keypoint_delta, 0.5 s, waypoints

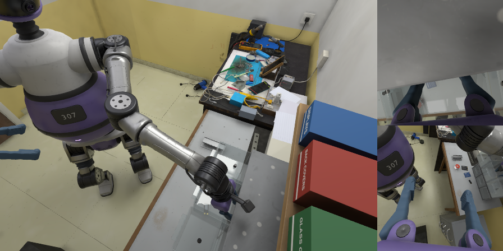R -423 406 271, 54 65 54, 71 -1 -70, 100. L 153 631 160, 44 88 -19, -42 1 -91, 39. Camera 864, 1 78 63, 100 -1 0

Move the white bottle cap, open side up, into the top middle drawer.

R500500500 L497501520500502506497502497
